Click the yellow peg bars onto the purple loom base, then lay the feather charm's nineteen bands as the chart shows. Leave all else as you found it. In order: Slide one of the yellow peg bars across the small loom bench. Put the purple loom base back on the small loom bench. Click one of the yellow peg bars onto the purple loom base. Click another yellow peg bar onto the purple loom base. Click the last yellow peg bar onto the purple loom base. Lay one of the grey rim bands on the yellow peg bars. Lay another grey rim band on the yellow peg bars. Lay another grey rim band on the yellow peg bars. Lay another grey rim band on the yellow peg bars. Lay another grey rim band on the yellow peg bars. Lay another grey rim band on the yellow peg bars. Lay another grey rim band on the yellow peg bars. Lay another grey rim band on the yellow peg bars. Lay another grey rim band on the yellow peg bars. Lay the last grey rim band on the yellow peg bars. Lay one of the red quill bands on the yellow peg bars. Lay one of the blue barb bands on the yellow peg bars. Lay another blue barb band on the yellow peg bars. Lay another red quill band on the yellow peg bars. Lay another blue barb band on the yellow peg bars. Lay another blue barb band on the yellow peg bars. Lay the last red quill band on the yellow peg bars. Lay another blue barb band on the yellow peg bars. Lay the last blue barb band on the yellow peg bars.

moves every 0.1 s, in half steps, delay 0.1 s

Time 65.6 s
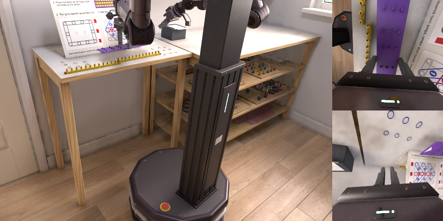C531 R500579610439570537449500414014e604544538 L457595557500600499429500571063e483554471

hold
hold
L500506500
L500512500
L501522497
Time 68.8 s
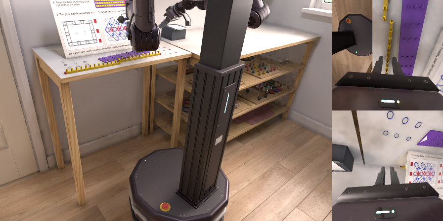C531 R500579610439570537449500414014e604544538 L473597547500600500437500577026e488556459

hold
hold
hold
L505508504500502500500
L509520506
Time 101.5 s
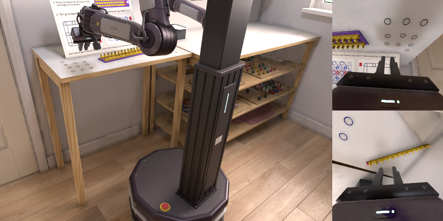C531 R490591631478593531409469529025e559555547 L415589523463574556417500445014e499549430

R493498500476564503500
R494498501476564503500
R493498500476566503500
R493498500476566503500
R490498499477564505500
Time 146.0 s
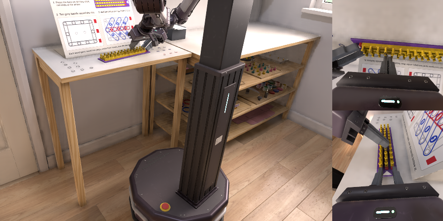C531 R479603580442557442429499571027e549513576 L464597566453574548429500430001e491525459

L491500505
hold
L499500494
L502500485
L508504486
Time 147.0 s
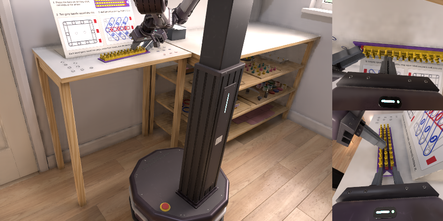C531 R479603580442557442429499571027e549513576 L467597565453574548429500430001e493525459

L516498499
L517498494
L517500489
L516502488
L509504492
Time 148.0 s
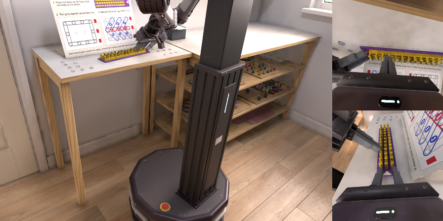C531 R479603580442557442429499571027e548512576 L471598563453574548429500430001e494525457

L494498490
L494492490
L490494487
L487498487
L487500487
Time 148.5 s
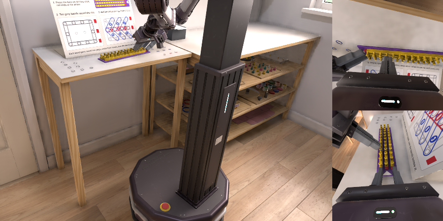C531 R479603580442557442429499571027e548512576 L469597561453574548428500430001e492525455

L488502488
L494508490
L499512494
L506510501
L512504509
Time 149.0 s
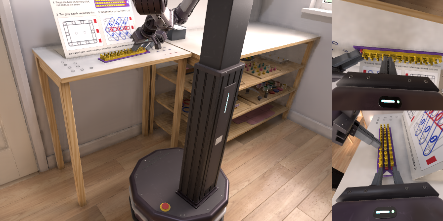C531 R479603580442557442429499571027e548512576 L468599560453574548428500430001e492525455

L515500512
L515500512
L510500508
hold
hold
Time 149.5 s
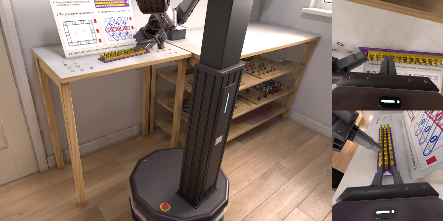C531 R479603580442557442429499571027e548512576 L471599563453574548429500430001e494525458

L504500500499500498507
hold
L502500499
hold
hold
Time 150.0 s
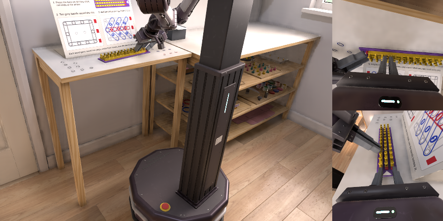C531 R479603580442557442429499571027e548512576 L471599563453574548429500430006e494525458

L502496499
L502490499500500500507
L502482499
L497476495
L472478470498500501500
L447488441494500506500
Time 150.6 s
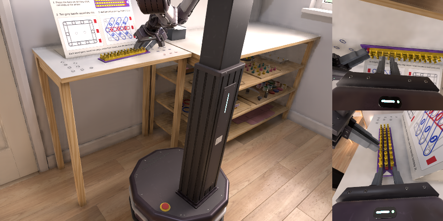C531 R480603580442557442429499571027e548512576 L471594562453574548429500430013e493525454

L431496423493500507500e462498434
L425500417493500507500e457494430
L424502415494500509500e459488429
L424502415494500509500
L424502415493498507500
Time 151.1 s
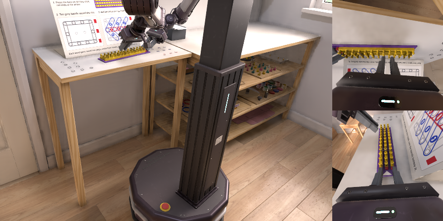C531 R479603580442558442429499571027e548512576 L451594540448574543429490430013e482522435

L424500415493500507500
L424500415491500508500
L427502416494500509500
L434506423494500509500e465470451
L443510434494500506500e468474463
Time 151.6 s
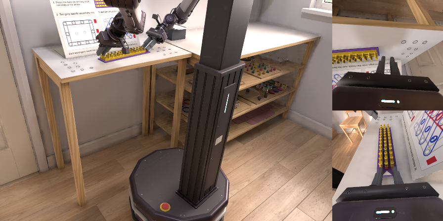C531 R479603580442558442429499571027e548512576 L430594517442573538430480431013e473514419

L462522458495498503500e483486484
L482530478
L497526495
L500518500
L501510502
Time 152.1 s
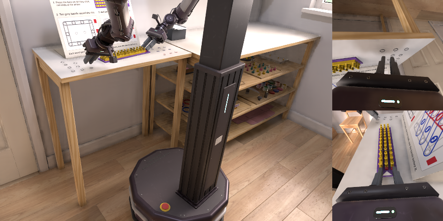C531 R479603580442558442429499571027e548512576 L423600509441572535431477431013e471513418

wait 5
L503500501
hold
L503500501
hold
hold
L503500501500500500496
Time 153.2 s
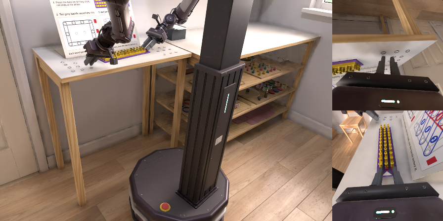C531 R479603580442558442429499571027e548512576 L424601509441572535431477431013e471513418

hold
L500498500
hold
L500500500
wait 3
L501500502500500500505
hold
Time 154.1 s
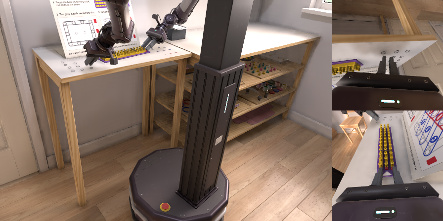C531 R479603580442558442429499571027e548512576 L423601509441572535431477431009e471513418

hold
hold
L502498499500500500495
hold
hold
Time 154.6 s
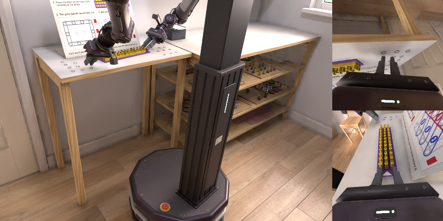C531 R479603580442558442429499571027e548512576 L424601509441572535431477431014e471513418

hold
hold
hold
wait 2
L501506502
L501512502499502503500
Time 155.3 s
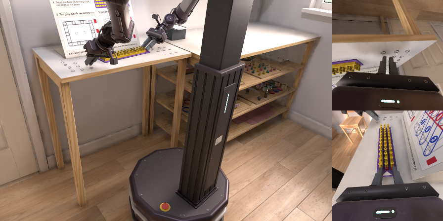C531 R479603580442558442429499571027e548512576 L423601509441572535431477431007e471513418

L503512501
L504508502502500499500
L504504502506500494500
L503502505512500488500
L504502502516500483500
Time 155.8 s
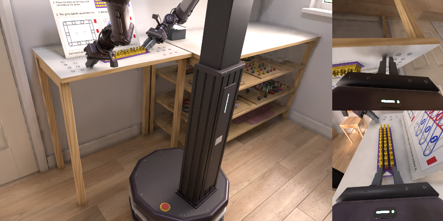C531 R479603580442558442429499571027e548512576 L424604510444573539430482431007e471513418

L502504499517500482500
L500504500517500485500
L498502501512500488500
L498502501506500494500
hold
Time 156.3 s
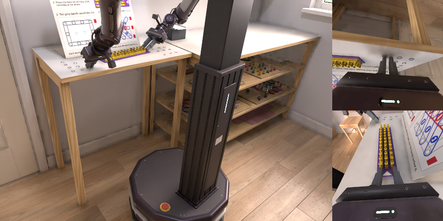C531 R479603579442558442429499571027e548512576 L424604509452574548429500430007e469510414

L500502500500500500500
L500502500500500500497
hold
hold
hold
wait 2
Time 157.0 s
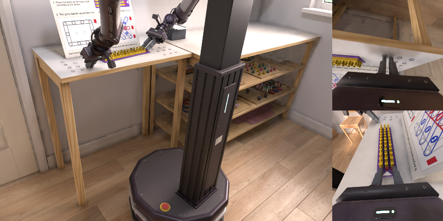C531 R479603579442558442429499571027e548512576 L424604509452574548429500430004e469510414

hold
hold
Le484498501
L502502503e462492503
Le449488505
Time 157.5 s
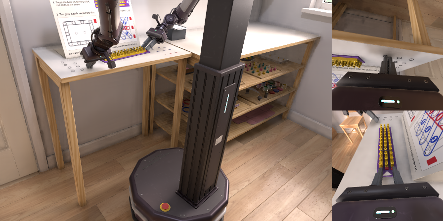C531 R479603579442558442429499571027e548512576 L424604509452574548429500430001e465509414

Le448486507
Le450486510
Le451486512
Le455486514
Le457486515
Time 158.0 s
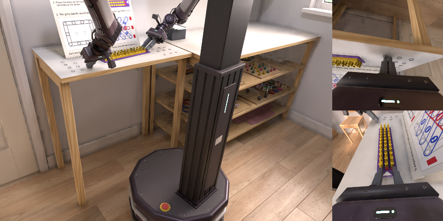C531 R479603579442558442429499571027e548513576 L424604509452574548429500430001e452505416

L499490503
L499474503
L511452514e483482492
L527438533
L542446556
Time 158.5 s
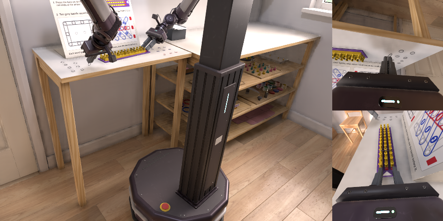C531 R479603579442558442429499571027e549513576 L427595513453574548429500430001e446501416

L556468576
L564484585
L566492588e532556567
L567498590
L567498590
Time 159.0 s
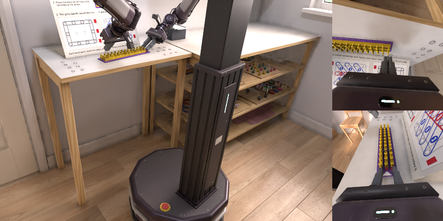C531 R479603579442558442429499571027e549513576 L443590535452574548429500430001e455515431

L568498587
L566498588e537534587
L566498588e538526592
L566498588e544518590
L568498587e550512592
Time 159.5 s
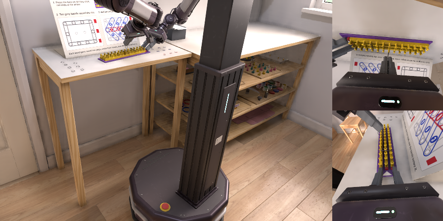C531 R479603580442557442429499571027e549513576 L462590559452574548429500430001e467523455

L568496587e551504591
L560498578e549498583
L551502567
L533504546
L518504522
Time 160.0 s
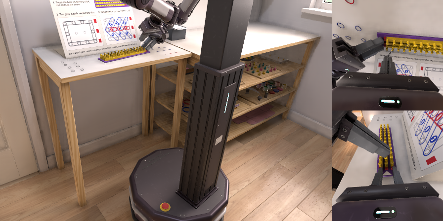C531 R479603580442557442429499571027e549513575 L477590579452574548429499430001e480523476

L507504507
hold
hold
hold
hold
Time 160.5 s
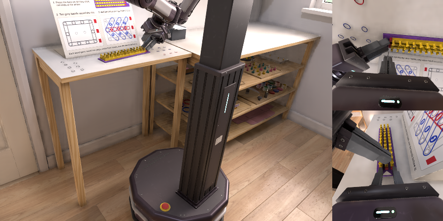C531 R479603580442557442429499571027e549513575 L478591580452574548429500430001e481523477

hold
L496500498
hold
hold
hold
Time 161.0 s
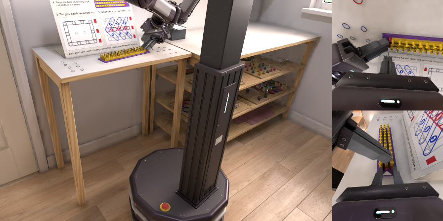C531 R479603580442557442429499571027e549513575 L478591580452574548429500430001e481523477

hold
hold
hold
hold
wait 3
Le483498503
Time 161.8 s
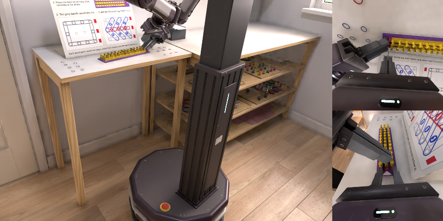C531 R479603580442557442429499571027e549513575 L478591580452574548429500430001e481523477

Le471496506
L499504498e474494507
L499514498499502498500
L499520498
L500514500
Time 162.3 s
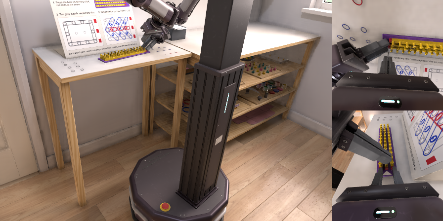C531 R479603580442557442429499571027e549513576 L478593580453574548428500430001e476522478

L500506500
hold
L499502498
L499502498
L499504498
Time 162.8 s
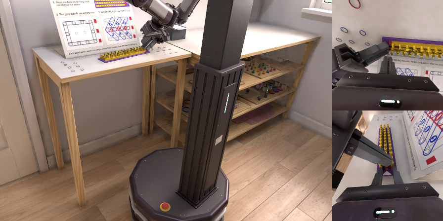C531 R479603580442557442429499571027e549513576 L478594580453574548428500430001e477522479

L499504498
L497504495
L491502489
L487502487
L488502488
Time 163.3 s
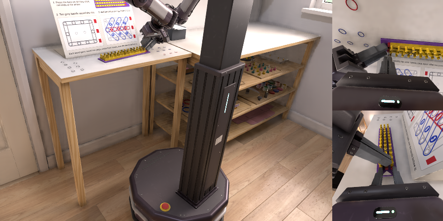C531 R479603580442557442429499571027e549513576 L476595579453574548428500430001e476522477

L491504489
L492508491
L494508494
L493506500
L494504501
